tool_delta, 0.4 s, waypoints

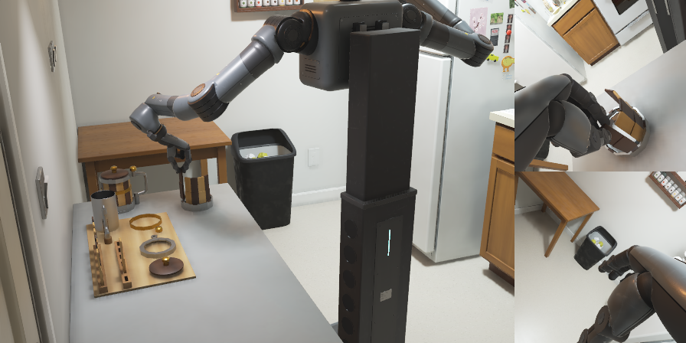R 530 261 2215, 0 100 0, -49 0 87, 96, tips 17 -13 122, 29 106 123, 6 107 125, -18 107 121. L -284 633 1786, 2 100 0, -92 2 -39, 0, tips 17 -38 123, 24 -56 124, 6 -54 124, -14 -43 56. Base. Camera 1603, -1 34 94, 100 3 0

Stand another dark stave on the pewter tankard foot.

R500500500 L498493507499501502499t501488496i500506498m500507496r500500500 B500500500
